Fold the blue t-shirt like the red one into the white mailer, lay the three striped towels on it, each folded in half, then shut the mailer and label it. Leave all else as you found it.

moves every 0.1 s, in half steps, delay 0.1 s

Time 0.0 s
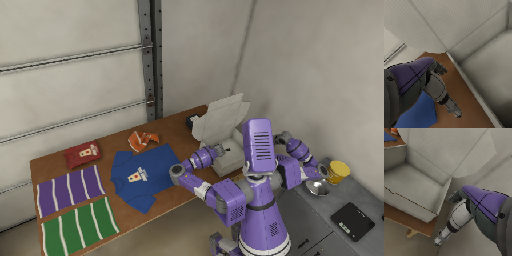C545 R648801515500600500454500589096t515488623i521606624m504606625r487607622e714782450 L550815498500600500546500411096t515512623i521394624m504394625r487393622e499777434

hold
L490494494500496500500
L477484483500488500500
L457472470500478500500
L440460457500470500500e469474469
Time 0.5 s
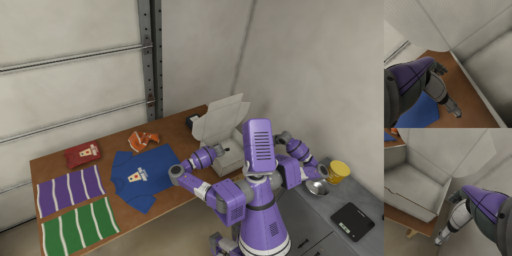C545 R648801515500600500454500589096t515488623i521606624m504606625r487607622e714782450 L545812495500600500553500415096t515512623i521394624m504394625r487393622e496776432

L430454451500466500500e460446462
L428452449500466500500e456424456
L426450447498464500500e458412450
L426450447498464500500e464412444
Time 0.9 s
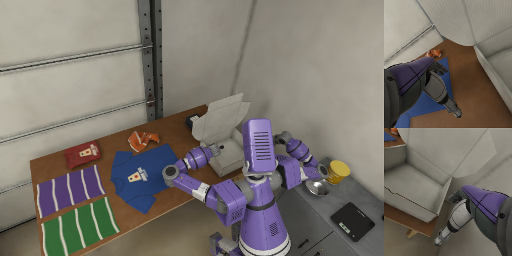C545 R648801515500600500454500589096t515488623i521606624m504606625r487607622e714782450 L531802485500600501572500430096t515512623i521394624m504394625r487393622e488763422

L426450447498464500500e472414441
L426450447498464500500e479418437
Re500500500 L428452449498464502500e485424435
L426452449498462502500e487432431
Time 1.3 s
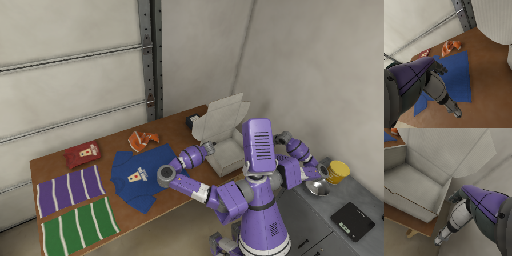C545 R648801515500600500454500589096t515488623i521606624m504606625r487607622e714782450 L516792474500600500587500451096t515512623i521394624m504394625r487393622e483746409

L426450447500464500500e493446430
L426450447500464500500e493466432
L426452449498464500500e494482440
L426452449498464500500e496492446
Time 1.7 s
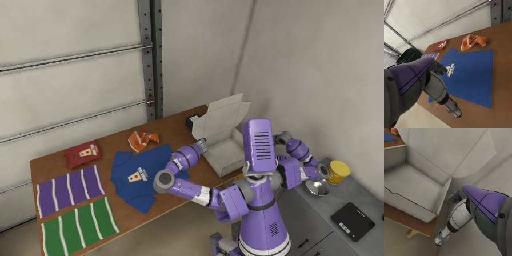C545 R648801515500600500454500589096t515488623i521606624m504606625r487607622e714782450 L500782463500600500597500476096t515512623i521394624m504394625r487393622e481738395

L428450449498464500500
L428452449500464502500e500494454
L426452449500464502500e506478450
L428452449500464502500e512462448
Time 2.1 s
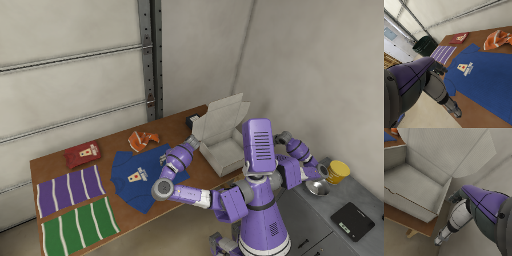C545 R648801515500600500454500589096t515488623i521606624m504606625r487607622e714782450 L485772452500600500600500501096t515512623i521394624m504394625r487393622e481736384

L438456453498468500500e514462457
L449468466500476500500e511472470
L469482481500486502500e507484484
L486492493
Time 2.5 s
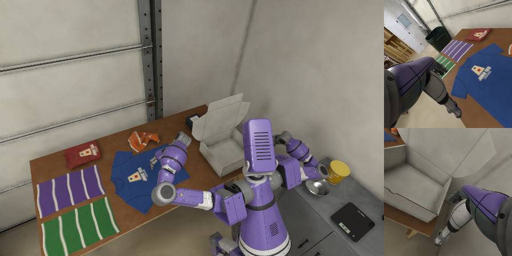C545 R648801515500600500454500589096t515488623i521606624m504606625r487607622e714782450 L475765445501600501598499519096t515512623i521394624m504394625r487393622e483731377

hold
L500500500498500500500
hold
L500500500500500500500
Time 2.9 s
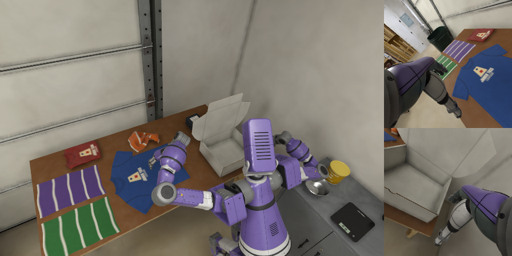C545 R648801515500600500454500589096t515488623i521606624m504606625r487607622e714782450 L474765444500600500598500520096t515512623i521394624m504394625r487393622e483730377

B500501500
B501503500
B503507501
B504511501
B505515501
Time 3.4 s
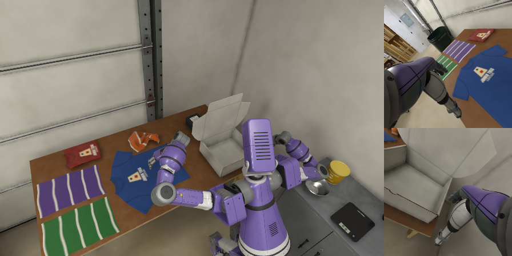C545 R646801515500600500454500589096t515488623i521606624m504606625r487607622e711782450 L472765444500600500598500520096t515512623i521394624m504394625r487393622e481730376

L498502500 B506518502
B507521502
B508524502
B509527502
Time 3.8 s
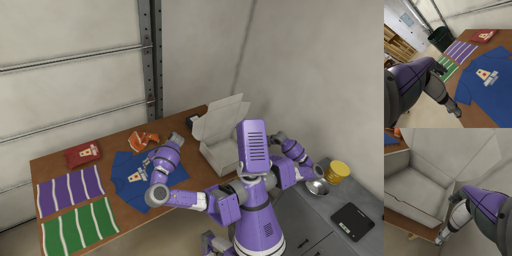C545 R638801514500600500454500589096t515488623i521606624m504606625r487607622e702782449 L464765442500600500598500520096t515512623i521394624m504394625r487393622e472730374

B510530503
B511532503
B512534503
B512535503
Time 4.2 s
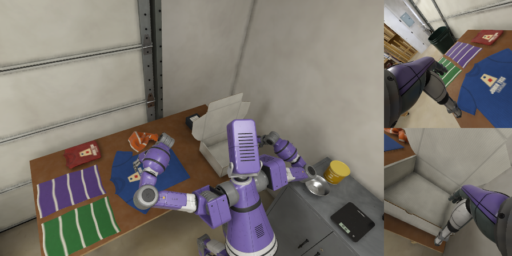C545 R623801512500600500453500588096t515488623i521606624m504606625r487607622e687782448 L450765439500600500598500521096t515512623i521394624m504394625r487393622e458730371

B512538504
B513540504
B513540504
B514540504
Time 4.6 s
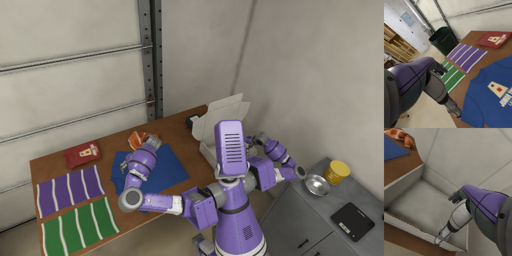C545 R605801510500600500452500588096t515488623i521606624m504606625r487607622e670782446 L433765435500600500598500522096t515512623i521394624m504394625r487393622e442730367

B514540504
B514541504
B513541503
B513539503
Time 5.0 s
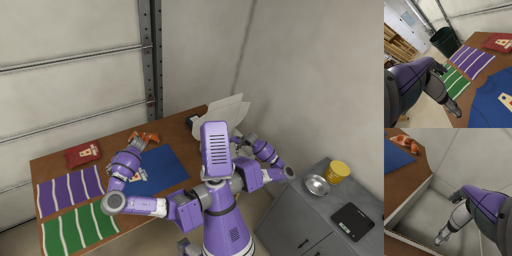C545 R586801507500600500451500587096t515488623i521606624m504606625r487607622e652782444 L415765430500600500597500523096t515512623i521394624m504394625r487393622e424730363

B513539504
B513538504
B512537503
B512534503
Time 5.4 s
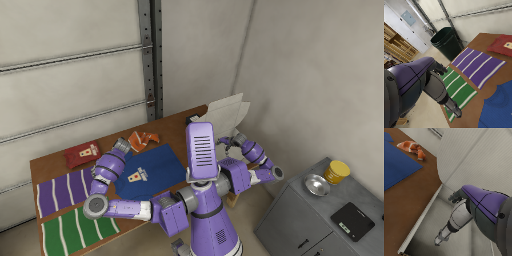C545 R569801504500600500450500587096t515488623i521606624m504606625r487607622e635782442 L398765426500600500597500524096t515512623i521394624m504394625r487393622e408730358

B511532503
B510529503
B509526502
B507523502
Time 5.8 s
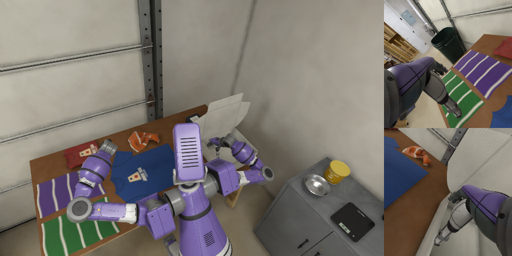C545 R554801502500600500450500586096t515488623i521606624m504606625r487607622e621782441 L384765422500600500597500525096t515512623i521394624m504394625r487393622e396730355

B506520502
B506517502
B505514501
B504510501
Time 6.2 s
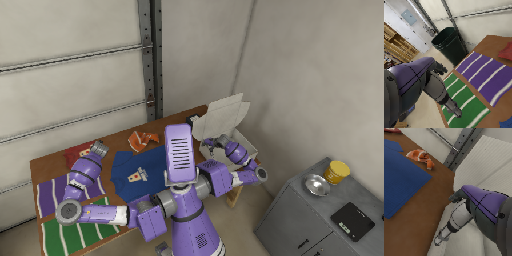C545 R545801500500600500449500586096t515488623i521606624m504606625r487607622e614782439 L375765419500600500597500525096t515512623i521394624m504394625r487393622e388730353

B502506501
hold
hold
hold
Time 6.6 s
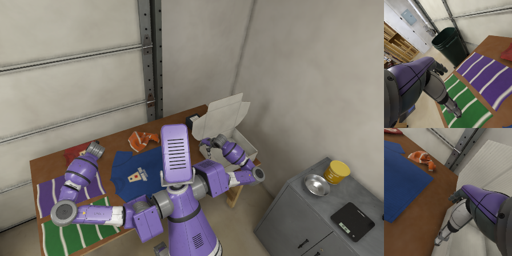C545 R543801500500600500449500586096t515488623i521606624m504606625r487607622e612782439 L373765419500600500597500526096t515512623i521394624m504394625r487393622e387730352

hold
hold
R492502500t500503501i500499501m500499500r500499500 L506506504500508500500t500497501i500501501m500501500r500501500
R484506499t500508502i500495501m500497500r500497500 L512514508500516500500t500492502i500505501m500503500r500504500
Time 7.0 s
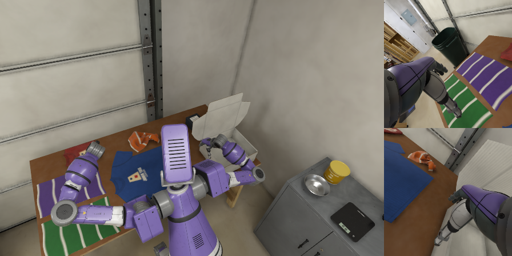C545 R542801500500600500449500586096t515488623i521605624m504606625r487607622e612782440 L374765419500600500597500524096t515512623i521395624m504394625r487393622e387731352

R474510499t500502500i500499500m500499500r500497500 L519522513500526500500t500497501i500501501m500501500e492526496
R466512501t500511502i500494502m500494500r500495500 L523528517500532500500t500488503i500507502m500506500r500505500e490532496
R462514500t500500499i500498500m500498500r500498500 L525534519500536500500t499500500i500502500m500502500r500502500e492530494
R464514501t500504501i500496501m500499500r500495500 L527532519500536500500t500496501i500504501m500501500r500504500e494528496
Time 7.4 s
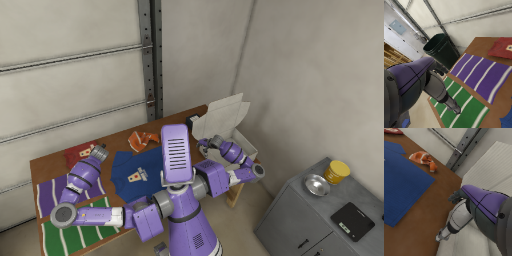C545 R536804500500600500449500586088t515497625i521600626m504601625r488602622e611777444 L378771422500600500600500503088t515502626i521401626m504399625r488399622e385736351

R464514499t500511502i500492501m500498501 L529532519500538500500t500486502i500509502m500503501e494530494
R464514499t500502500i500498500m500495500r500496500 L527532519500538498500t500500499i500503500m500505500r500505500e494530490
R462514500i500498499r500497500 L525532519500536498500
R462514500t500497499i500500499r500495500 L525532519502536500500t500507497m500504499r500505500
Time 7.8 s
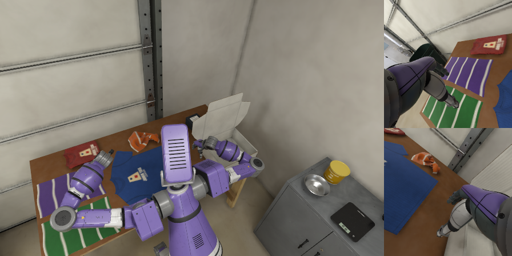C545 R528807500500600500449500586081t515501625i521595626m504598625r488597622e610770451 L384777427500600500597500476081t515500626i521406626m504402625r488403622e384741350

R464514501t500500499i500498499m500495500 L527532519502536500500t500501499i500501499m500505500
R464514499t500506501i500497501m500497500r500495500 L527532519500536500500t500497500i500503500m500505500r500505500
R464514501t501520500i500490501m500494500 L527532521500536498500t500495500i500504500m500505500
R464514501500502500500t500502500i500496500m500497500r500496500 L525530521500536498500t500495500i500502500m500501500r500504500
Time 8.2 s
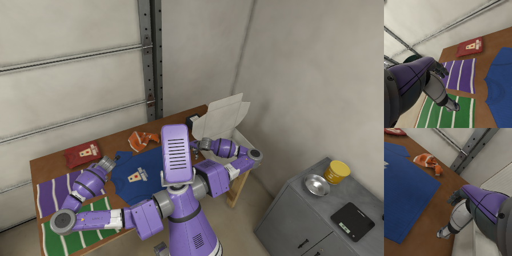C545 R521810500500600500449500586072t515506626i521592626m504594625r488592622e606758459 L389784431500600500587500451077t515500625i521407626m504408625r488408622e384744348

R462512500t500498499i500499499m500495500r500497500 L525532519500538500500t501482500i500509500m500505500r500503500
R462512500t499496499i500500499m500495500r500495500 L527532519500538500500t500498500i500503500r500504500
R464514501i500497500m500495500 L527532519502536500500t500497500i500504500m500505500r500504500
R464514501i500495500m500495500r500496500 L527530519502536498500t500498500i500502500m500502500r500504500
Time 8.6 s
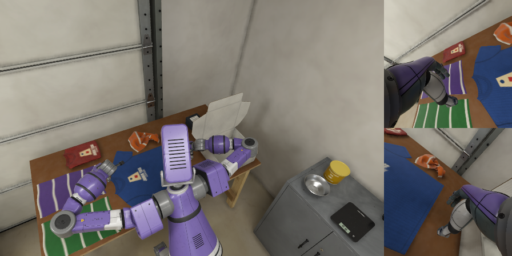C545 R513813500501600500450500586066t515507625i521588625m504587625r488587622e598745468 L395791435500600500571500430064t515492625i521413626m504413625r488413622e384747347

R470512499t500505500i500496500m500498500 L521524515500530498500t501485499i500508500m500504500
R478508499t501516499i500491500m500495499 L514518511500522500500t500499500i500502500m500502500
R490504500t500502500i500498500m500499500 L508510506t500492499i500506500m500505500
R496500500t500497500i500501500 Lt499508500i500498500m500501500
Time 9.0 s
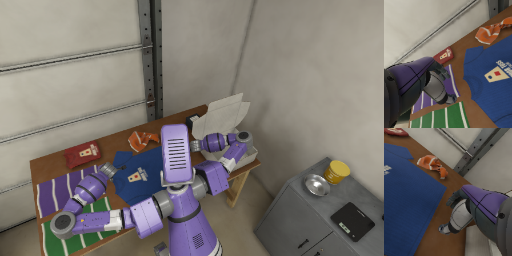C545 R508815500501600500450500586049t515517624i521580626m504583625r488585622e592740473 L398795437500600500559500419053t515485625i521418626m504416625r488415622e383748347

hold
Lm500498500
R500502500t500499500 L500502500t500503500m500499500r500501500
R498510496 L506518500500502500500
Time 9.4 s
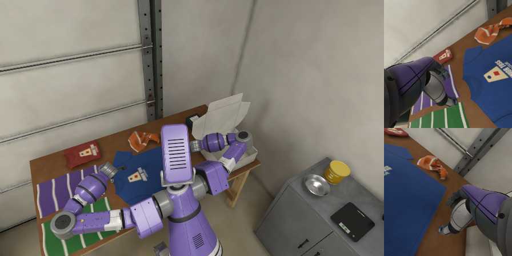C545 R508815500500600500450500586059t515510625i521584625m504584625r488585622e592740473 L398795437500600500559500419059t515490624i521416626m504416625r488415622e383749347

R496518490r500498500 L514538501500504500500t500499500i500501500m500502500r500502500e500500504
R493530484t500505500i500497500m500498500 L522560499500506500500t500495500m500501500
R491538482t500502500i500498500 L528574499500506498500t500498500m500502500r500502500
R491542480t500506500i500497500r500498500 L532586499500506498500t500496500i500502500
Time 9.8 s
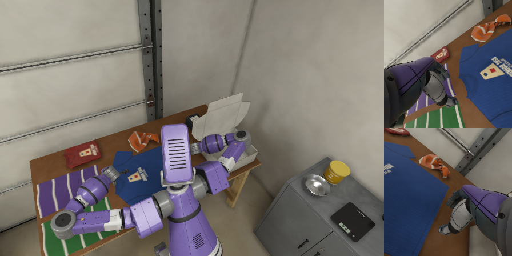C545 R507820497500600500450500586055t515512625i521582625m504583625r488583622e589741475 L403806437500600500556500417055t515487625i521417626m504417625r488417622e383750349

R491544480500500502500t501513498i500493499m500495499r500497500 L532588499500508500500t501490499i500506499m500504499r500503500
R491544480t500501500i500499500m500499500 L532586499502508500500t501500500i500500499m500501500r500502500
R491544480t500506500i500495500m500496500 L530584499502506500500t500494500i500503500m500503500r500502500
R491550482t499494501i500502501m500500501 L526588499500506500500t500504500i500499500m500501500e495524536
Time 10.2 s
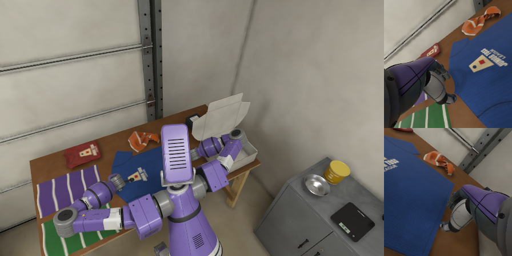C545 R505829493500600500450500586046t515518624i521579625m504580625r488580622e583744480 L409824437500600500552500414049t516483624i521420625m504419625r488420622e382756354

R493554486m500499500 L520588501i500501500m500501500e494524538
R494548492i500502500 L512570500e497522530
R498538496 L508552498t500502500
R500522498 L504528500
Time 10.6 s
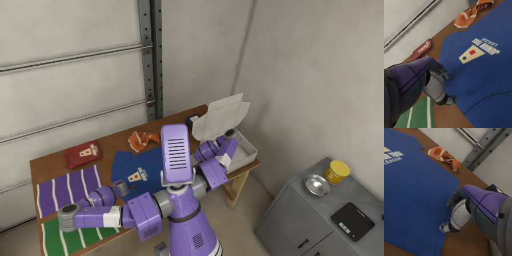C545 R504839491500600500450500586049t515515625i521579626m504579625r488580622e578749483 L412839437500600500550500414050t515485624i521421625m504420625r488420622e381760361

hold
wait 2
R500500500 L500500500
R500504500 L500504500
R500506500 L500506500
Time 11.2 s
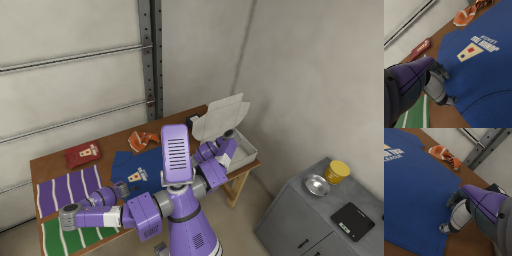C545 R504841491500600500450500586049t515515625i521579625m504579625r488580622e577750484 L412840437500600500550500414050t515486624i521421625m504420625r488420622e381761362

R500506500 L500508500
R500506500 L500506500
R500506500 L500506500
R500506500 L500506500
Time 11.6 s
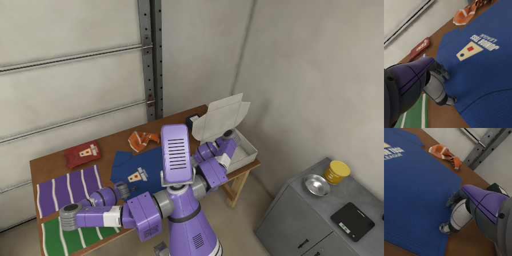C545 R504842491500600500450500586049t515515625i521579625m504579625r488580622e577750484 L412842437500600500550500414050t515486624i521421625m504420625r488420622e381762362

R500506500 L500506500
R500506500 L500506500
R500506500 L500506500
R500506500 L500506500
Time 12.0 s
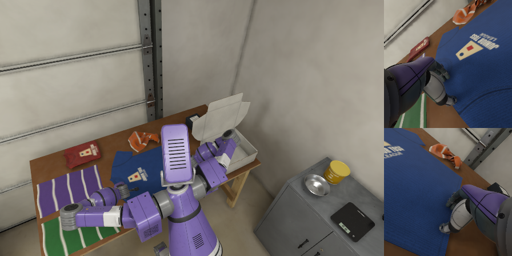C545 R504843491500600500450500586049t515515625i521579625m504579625r488580622e576751484 L412843437500600500550500414050t515486624i521421625m504420625r488420622e381762363

hold
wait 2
L500502500
R500504500 L500504500
R500506500 L500506500
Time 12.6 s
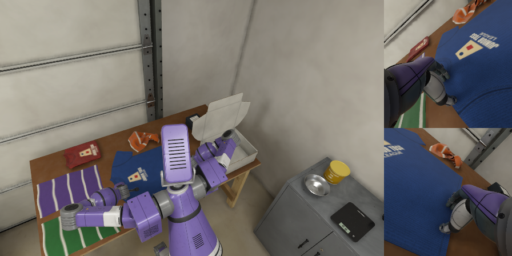C545 R504844491500600500450500586049t515515625i521579625m504579625r488580622e576751484 L412844437500600500550500414050t515486624i521421625m504421625r488420622e381763363

R500506500 L500506500
R500508500 L500506498
R500506500t501500500m500501500 Li500500501
Lm500500501
L500508500
hold
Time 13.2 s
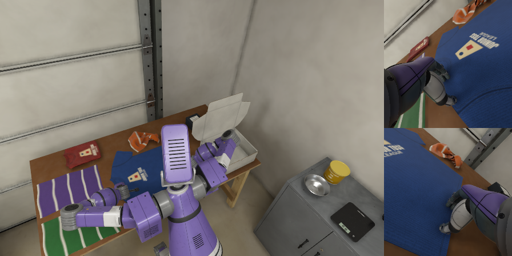C545 R504844491500600500450500586050t514514624i521579625m504579625r488580622e576752485 L412844438500600501550501414050t515486624i521421626m504421625r488420622e381763363

L500506498i500499500
Rm500501501
hold
Rt502499500
Lt499499501i501499500
Lm499499501
Rt501504500i500498500m500499500r500495500 Lt500496500i500502500m500501500r500505500
Rt501513498i500493499m500497499r500493500 Lt501488498i500507499m500504499r500507500
R500506500500500500500t502522496i500488498m500494499 Lt501480496i499512498m500507498
Rt502523495i500487498m500493499r500496500 Lt501482496i500512498m500507499r500505500
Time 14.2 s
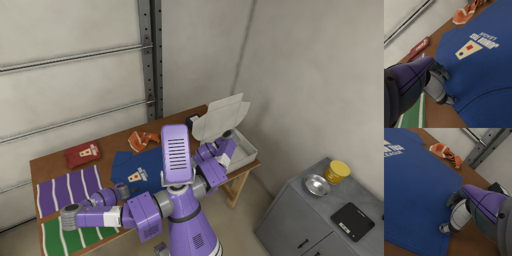C545 R503844491499600500450500586042t515520624i521576625m504577625r488575622e576752485 L412844438500600500550500414041t515480624i521424625m504423625r488425622e381763363

Rt502521495i500487498m500491499r500496500 Lt501484496i500511498m500507499r500505500
Rt500508498i500493499r500494500 Lt500495499i500506499m500505500r500506500
Rt499499501i500497500m500496500r500493500 L500506498t500501501i500503500r500506500
R500504498t499493503i500500501m500498501r500493500 Lt499506503i500500501m500501501r500505500
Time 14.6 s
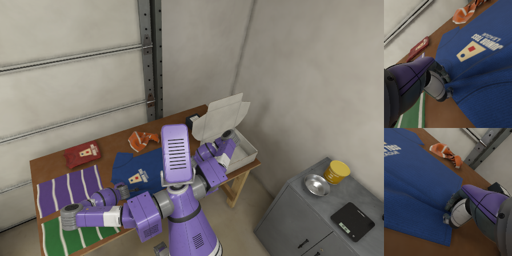C545 R503844491499600500450500586010t517541619i521564623m504568623r488569622e576752485 L412844438500600500550500414015t516463620i521435623m504431624r488431622e381763363

R500506500t499492503i500501501 L500506498t499506502r500504500
Rt499493503i500502501r500497500 Lt499506502i500498501m500500501
R502506498t499494502i500502501r500498500 Li500499501m500501501r500502500
Rm500500501r500498500 Lt500504501i500498501
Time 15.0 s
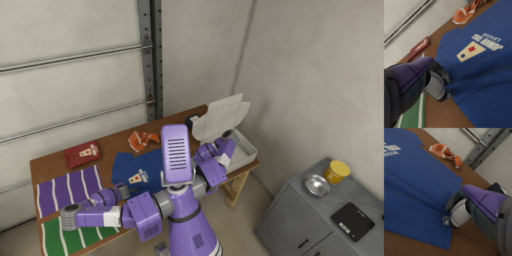C545 R503844491499600501450499586015t516535622i521563624m504566624r488564622e576752485 L412844438500600501550501414020t515468623i521435624m504432624r488436622e381763363

Rt499495502i500502501r500499500 Lt500504501m500500501
Rt499492502i500505501m500503501r500504500 Lt500506501i500496501m500498501r500496500
Rt499490502i500507501m500505501r500508500 Lt500508501i500493501m500496501r500492500
Rt499489501i500507501m500506501r500509500 Lt500508501i500493501m500495501r500491500
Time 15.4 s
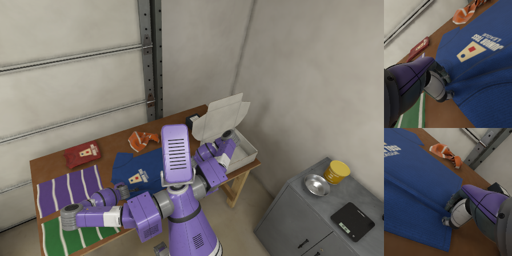C545 R503844491499600500450499586021t515531623i521566625m504567625r488566622e576752485 L412844438500600501550501414024t515472623i521434624m504432625r488433622e381763363

Rt500489501i500507501m500505501 L500506498t500507501i500493501m500495501
R502506500t500489501m500504501 Lt500506501i500493501m500495501
Rt500491501i501505501m500504501 Lt500505501m500496501
Rt500492501 Lt500505501i500495501
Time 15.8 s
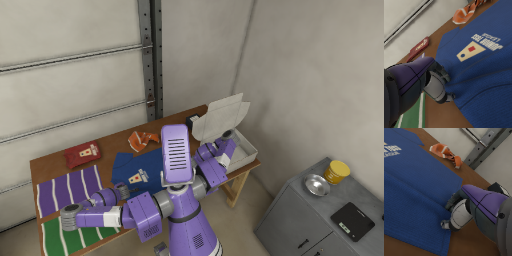C545 R503844490499600500450499586034t515522624i521571625m504571625r488572622e576752485 L412844437500600500550500414034t515477624i521429625m504428625r488427622e381763363

Rt500502500i500499500m499500500r500495500 Lt500497500i501500500m500500501r500505500
R500506500t501513498i500493498m500496499r500494500 Lt501488498i500506499m500503499r500506500
Rt502524494i499487497m500493498 L500506500t502479495i500511498m500506499
Rt503529491i499485496m501492498 Lt502477493i499512497m500507498
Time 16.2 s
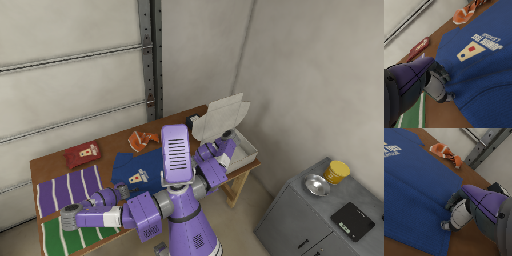C545 R503844490499600500450500586021t516531623i521566624m504569624r488567622e576752485 L412844438500600500550500414022t516468623i521433624m504431624r488433622e381763363

Rt503528489i499484495m500491498r500498500 Lt502476491i499515496m500508498r500503500
Rt501515494i500489497r500497500 L500504498t501486495i500510498m500506499r500504500
Rt500506499i500493499m500496500r500496500 L500504498t500497500i500505499m500503500
R500504500t499500501i500495500m500498501r500496500 L500506498t500501502i500504500r500504500
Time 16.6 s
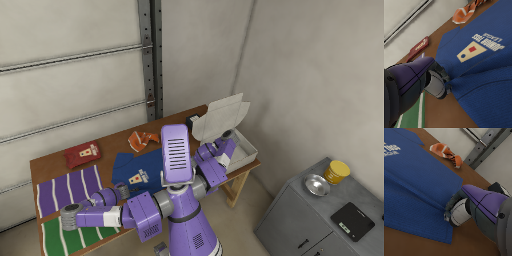C545 R503844490499600500450500586001t517545619i520560623m504562623r488563622e576752485 L412844438500600500550500414002t517455619i521439624m504437623r488437622e381763363

R500506500t499497502i500497500r500496500 Lt499503502i500502500m500501501r500504500
Rt499496502r500496500 Lt499505502i500501500
Rt499495503i500499501m500500501r500496500 L500508498t499505502i500500501r500503500
Rt499494502i500501501 Lt499505502
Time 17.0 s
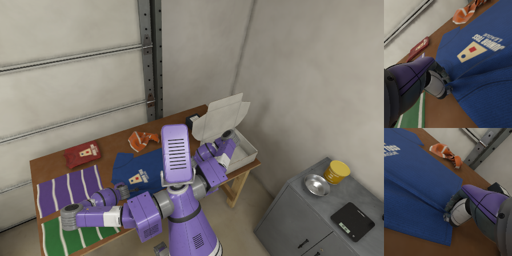C545 R503844491499600501450499586003t516541621i520558624m504561624r488559622e576752485 L412844438500600501550501414006t516460622i521440624m504438624r488441622e381763363

Rt499495502m500501501r500499500 Lt499504502i500499501r500501500
Rt499493502i501503501m500502501r500503500 Lt500505501i500497501m500498501r500497500
Rt499491502i501505501m500503501r500506500 L502506498498500498500t500507501i500496501r500495500
R502506500t499491502i501506501m500504501r500507500 Lt500508501m500497501r500494500
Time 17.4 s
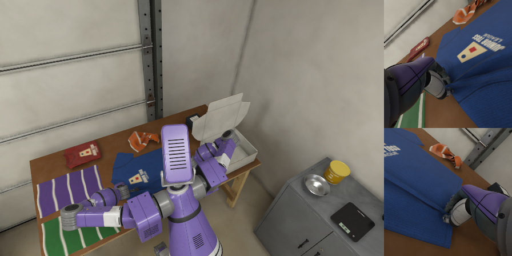C545 R503844491499600501450499586007t516538623i521559625m504561624r488560622e576752485 L412844438500600501550501414011t515465623i521440624m504438624r488439622e381763363

Rt499490502i500506501m500504501 L500508498t500507501i501495501
R502506500t499491502i500506501 Lt500505501
Rt500499500i500501500m500501500r500495500 L500506498t500499500i500498501m500499501r500504500
Rt500506499i500496499m500498500r500494500 Lt501490498i500503499m500501500r500506500
